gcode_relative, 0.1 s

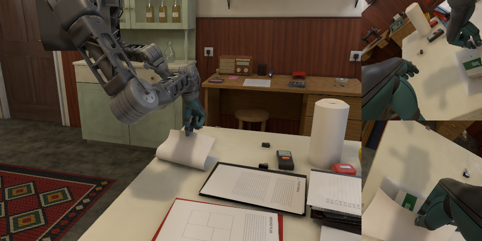R 367 -16 108, -22 -38 -90, 64 64 -43, 0, tips 15 38 125, 16 52 126, 6 44 65, -10 42 57. L 311 193 181, -1 1 -100, -98 20 1, 96, tips 15 23 117, 21 -117 118, 4 -118 119, -12 -118 115. Base. Camera 323 -1153 539, 1 95 -32, 100 -1 -1

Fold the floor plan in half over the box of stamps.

T1 G91 G1 X5.5 Y8.3 Z-9.5 A-2.5 B1.3 C0.0 S0.0
T2 G91 G1 X0.0 Y0.0 Z0.0 A0.0 B0.0 C0.0 S95.5
